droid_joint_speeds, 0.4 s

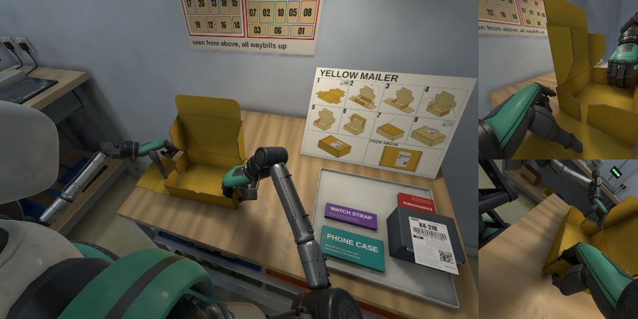R joints 38 43 -29 110 81 -88 -48, 432 -142 806, -4 -3 -100, 1 100 -3, 9, tips 16 39 121, 21 62 124, 4 65 124, -12 73 121, -28 86 110. L joints 16 30 -5 104 84 -58 -21, 509 130 811, 0 -67 -75, -81 43 -39, 76, tips 28 16 122, 15 -106 124, 6 -44 74, -10 -40 66, -21 -39 59. Torso joints 189. Base. Camera 102 -327 1392, 61 30 -73, 35 -93 -9

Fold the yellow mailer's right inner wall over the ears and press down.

[0.00, 0.00, 0.00, 0.00, 0.00, 0.00, 0.00, 1.00, 0.007, 0.044, -0.029, -0.001, -0.029, -0.012, 0.002, -0.015, -0.006, 0.000, -0.015, 0.000, 0.001, -0.004, 0.001, 0.00, 0.00, 0.00, 0.00, 0.00, 0.00, 0.00, 0.14, 0.002, -0.003, 0.003, 0.000, 0.000, 0.000, 0.000, 0.000, 0.000, 0.000, 0.000, 0.000, 0.000, 0.000, 0.000, 0.000, 0.000, 0.000, 0.000]
